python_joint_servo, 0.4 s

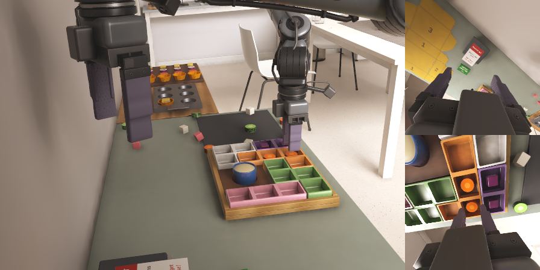R joints -27 29 -74 86 28 -48 70, -68 -129 63, 0 0 -100, -27 -96 0, 36. L joints -1 13 -24 114 25 -108 13, 394 187 337, 5 4 -100, 22 -98 -3, 94. Torso joints 753. Base. Camera 462 658 517, -32 -86 -41, -93 37 -7
right.servo_j([-0.468, 0.515, -1.291, 1.508, 0.484, -0.836, 1.214])
right.gripper.move(0.036)
left.servo_j([-0.019, 0.218, -0.421, 1.991, 0.443, -1.886, 0.231])
left.gripper.move(0.094)
torso.move(0.753)
base.move(0.000, 0.000, 0.000)

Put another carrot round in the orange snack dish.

right.servo_j([-0.524, 0.683, -1.343, 1.657, 0.556, -0.811, 1.227])
right.gripper.move(0.040)
left.servo_j([-0.020, 0.218, -0.421, 1.990, 0.443, -1.884, 0.230])
